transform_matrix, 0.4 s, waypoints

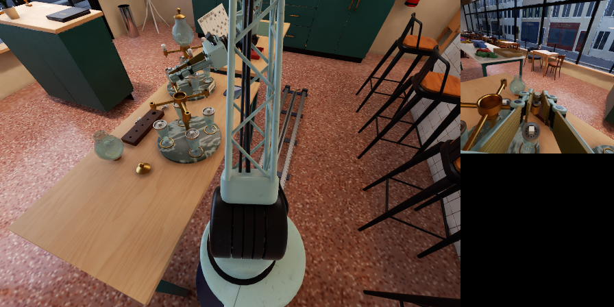R 531 -500 290, 73 59 -35, 63 -78 0, 22. Base. Camera 9 140 727, 24 -58 -78, -93 -38 0
matrix: 0.272 0.632 0.726 0.531 0.224 -0.775 0.591 -0.500 0.936 0.002 -0.352 0.290; gripper: 0.022
base: 0.000 0.000 0.000

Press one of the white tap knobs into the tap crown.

matrix: 0.294 0.634 0.716 0.532 0.210 -0.773 0.599 -0.501 0.933 -0.026 -0.360 0.280; gripper: 0.010
